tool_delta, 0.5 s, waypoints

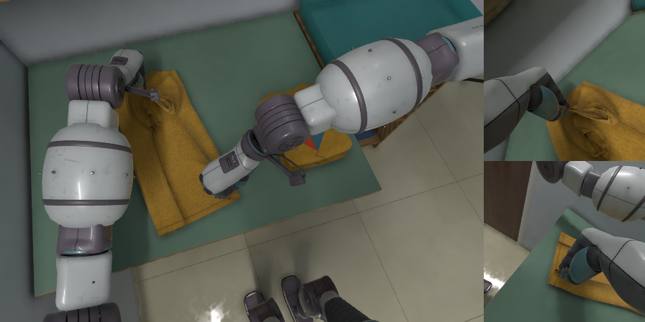R -28 666 193, -3 100 -2, -95 -3 -32, 0, tips 19 47 153, 27 63 155, 6 59 154. L -264 646 481, -8 98 16, 5 16 -99, 0, tips 17 -51 153, 26 -63 155, 6 -61 154. Base. Camera 721, 2 93 38, 100 -2 0

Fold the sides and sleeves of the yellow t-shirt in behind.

R504527508499499500501t505527489i501480491m501493496 L466517513498501492501t507472489i502519492m500508495 B500500500
